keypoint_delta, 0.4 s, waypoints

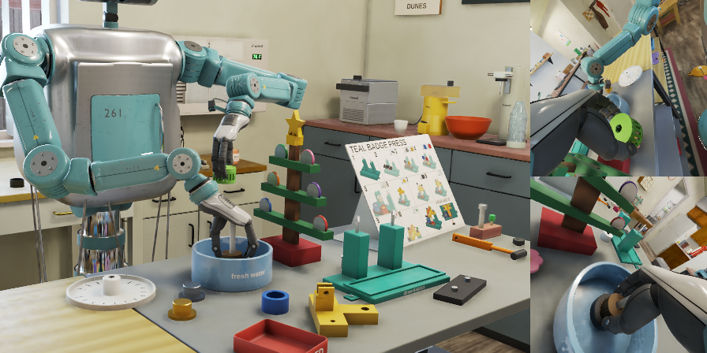R -54 437 1377, 0 100 0, 98 0 -21, 40, tips 15 18 125, 21 73 126, 4 73 126. L -90 295 1611, 0 100 0, 24 0 97, 50, tips 15 -14 124, 21 -78 125, 4 -78 125. Base. Camera 488, 1 19 98, 100 -3 0

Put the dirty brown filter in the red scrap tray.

R500497500517499496483499504t501512498i500490498m500493498 L500500500496500486503500514t501483498i500511499m500505499
